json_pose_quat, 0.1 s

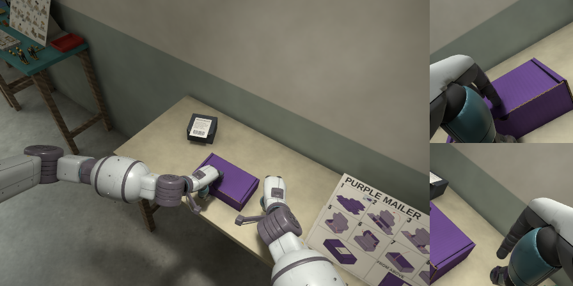R 736 -176 976, 31 16 -94, 84 41 35, 6, tips 21 39 153, 24 76 155, 9 55 93. L 702 25 867, 32 -6 -94, -95 -5 -32, 35, tips 22 -21 153, 21 -99 155, 8 -54 93. Base. Camera 224 -346 1809, 52 41 -75, 64 -76 3
{"right": {"position": [0.736, -0.176, 0.976], "rotation": [0.093, 0.519, 0.836, 0.152], "gripper": 0.006, "thumb": [0.021, 0.039, 0.153], "index": [0.024, 0.076, 0.155], "middle": [0.009, 0.055, 0.093]}, "left": {"position": [0.702, 0.025, 0.867], "rotation": [0.091, -0.710, 0.684, -0.141], "gripper": 0.035, "thumb": [0.022, -0.021, 0.153], "index": [0.021, -0.099, 0.155], "middle": [0.008, -0.054, 0.093]}, "base": [0.000, 0.000, 0.000]}

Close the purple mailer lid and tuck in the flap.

{"right": {"position": [0.737, -0.177, 0.975], "rotation": [0.092, 0.519, 0.836, 0.151], "gripper": 0.005, "middle": [0.009, 0.054, 0.093]}, "left": {"position": [0.700, 0.025, 0.886], "rotation": [0.088, -0.711, 0.684, -0.137], "gripper": 0.033, "thumb": [0.022, -0.022, 0.153], "index": [0.021, -0.093, 0.155], "middle": [0.008, -0.054, 0.092]}}
